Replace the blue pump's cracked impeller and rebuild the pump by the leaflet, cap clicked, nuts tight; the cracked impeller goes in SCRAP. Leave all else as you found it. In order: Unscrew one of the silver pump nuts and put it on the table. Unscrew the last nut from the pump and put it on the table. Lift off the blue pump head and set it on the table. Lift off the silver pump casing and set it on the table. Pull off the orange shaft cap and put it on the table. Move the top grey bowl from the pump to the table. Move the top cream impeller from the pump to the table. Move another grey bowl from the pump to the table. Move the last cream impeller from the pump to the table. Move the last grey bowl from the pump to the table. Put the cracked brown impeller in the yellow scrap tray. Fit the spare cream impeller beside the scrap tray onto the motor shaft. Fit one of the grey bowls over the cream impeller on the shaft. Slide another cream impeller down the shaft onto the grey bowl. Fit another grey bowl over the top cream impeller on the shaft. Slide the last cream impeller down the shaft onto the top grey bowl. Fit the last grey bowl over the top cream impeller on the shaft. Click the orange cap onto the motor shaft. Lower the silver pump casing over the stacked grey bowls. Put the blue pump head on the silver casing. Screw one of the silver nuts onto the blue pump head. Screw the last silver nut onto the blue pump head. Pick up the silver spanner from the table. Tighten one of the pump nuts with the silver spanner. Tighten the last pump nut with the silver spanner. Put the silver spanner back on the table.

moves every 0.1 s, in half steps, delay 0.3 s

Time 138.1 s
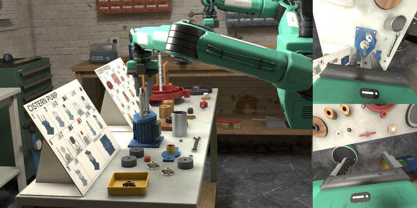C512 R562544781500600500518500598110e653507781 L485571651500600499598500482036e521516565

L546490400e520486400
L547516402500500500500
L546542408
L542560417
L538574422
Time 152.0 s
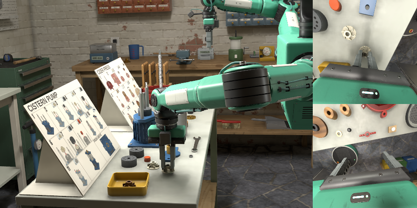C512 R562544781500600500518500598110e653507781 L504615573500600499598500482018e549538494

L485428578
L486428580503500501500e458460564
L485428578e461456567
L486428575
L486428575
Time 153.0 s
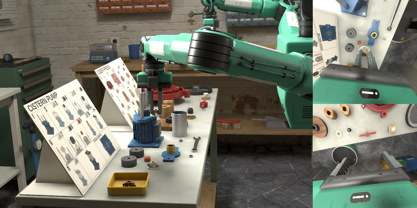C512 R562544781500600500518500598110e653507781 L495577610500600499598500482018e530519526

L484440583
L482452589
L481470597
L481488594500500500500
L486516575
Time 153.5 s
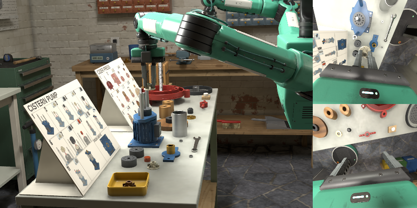C512 R562544781500600500518500598110e653507781 L490560632500600499598500482018e525510548

L490538549
L496546519
L498536501e494514506
L502520496
hold
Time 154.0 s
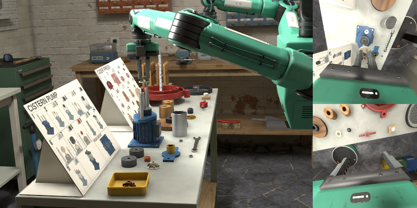C512 R562544781500600500518500598110e653507781 L485563652500600499598500482018e522513565

hold
hold
L500508496
L500518496497500499500
L500520496
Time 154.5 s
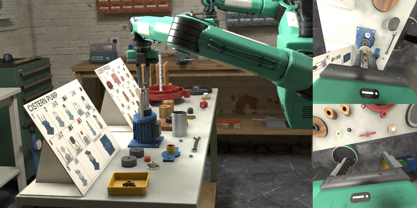C512 R562544781500600500518500598110e654507781 L485567652499600499598500482018e521514565

L501516497498500501500
L502514496
L502518496
L501530497
L501542497
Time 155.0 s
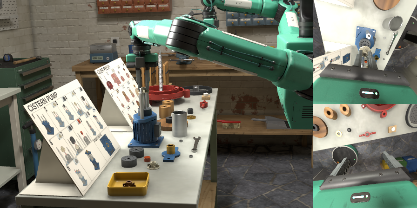C512 R562544781500600500518500598110e653507781 L485571651499600498598500482018e521516565

L501550497
L501546497
L502536499
L502524499
L501512497
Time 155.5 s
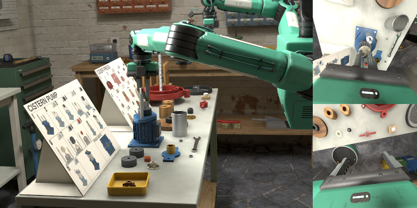C512 R562544781500600500518500598110e653507781 L485581651499600498598500482018e519521565

hold
hold
L501500497500498500514
hold
hold
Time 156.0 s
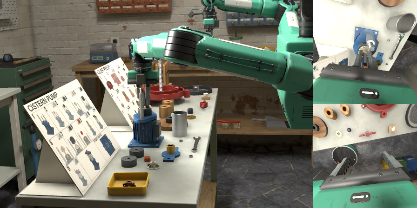C512 R562544781500600500518500598110e653507781 L485585651499600498598500482018e518523565

hold
L503488498
L503472498
L502448499
L501424497e511464507
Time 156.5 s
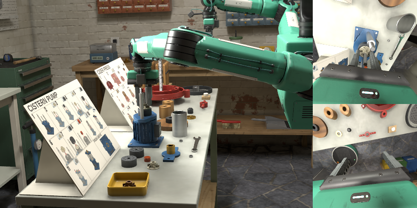C512 R562544781500600500518500598110e653507781 L485585651500600498599500483032e518523565

L499416484500502500519e514460496
L494428461
L486464433500500500528
L480504411
L479538402502500499500
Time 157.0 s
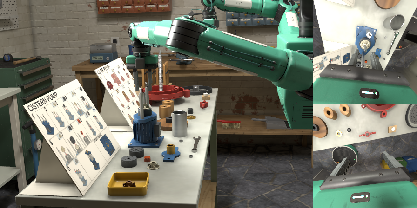C512 R562544781500600500518500598110e653507781 L484568648499600497598500482051e521514563

L479556407
L480562411e505532429
L482562415e508530434
L482566415501500502500e509534435
L482570415
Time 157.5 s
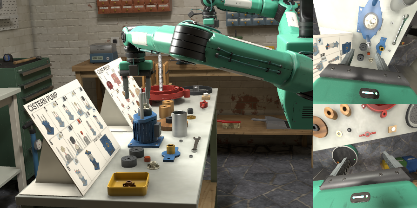C512 R562544781500600500518500598110e653507781 L479577625500600499598500482065e523520543

L482574419
L484580430
L488582439
L488576444
L490562454
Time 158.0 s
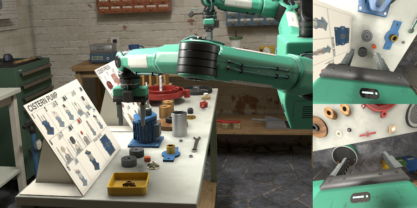C512 R562544781500600500518500598110e653507781 L475596604499600499598500482065e526530527

L494544468
L497526480e503506493
hold
hold
L502498499
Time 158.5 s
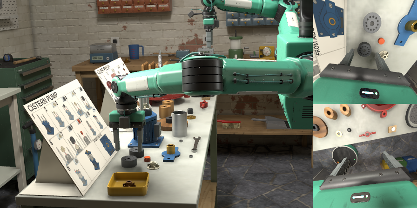C512 R562544781500600500518500598110e653507781 L472612594500600499598500482065e528537521

hold
L501506497
L501518497502500499500
L502530499
L502534499
L502532499
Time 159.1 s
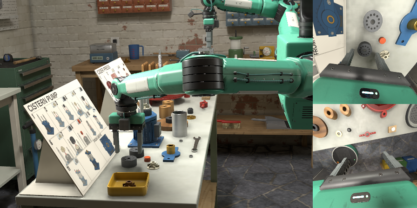C512 R562544781500600500518500598110e653507781 L472613594499600499598500482065e528538521

L501524497
L501514497
hold
hold
L502498499500500500460
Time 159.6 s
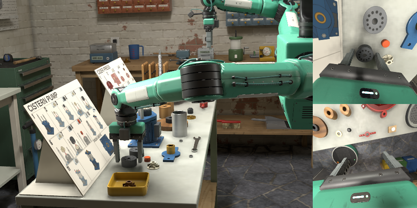C512 R562544781500600500518500598110e653507781 L472620594500600500598500482065e527541522

L502498499500500500460
L502498499500500500460
L502498499500500500490
L503498498500500500490
L502498496501500502490
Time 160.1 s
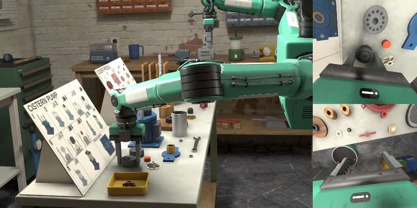C512 R562544781500600500518500598110e653507781 L472621594500600500598500482051e527541522

L501498497
hold
hold
hold
hold
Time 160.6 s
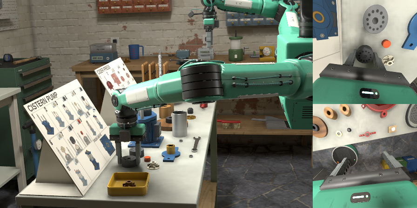C512 R562544781500600500518500598110e653507781 L472621594499600500598501482051e527541521

L502482499
L503462501
L505438511
L509422522
L513412539
L515408550e490456537
L515408554e490452541
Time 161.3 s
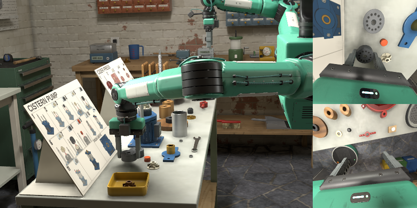C512 R562544781500600500518500598110e653507781 L472612596499600500598501482051e527537522

L514406553
L515406550
L515406550
L515406550
L516408552
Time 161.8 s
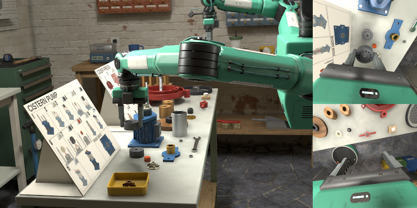C512 R562544781500600500518500598110e653507781 L475588609499600500598501482051e525525531

L516412556e498456558
L519420564e498458565
L521442579e495468574
L524468591e491480584
L526486597e491490591
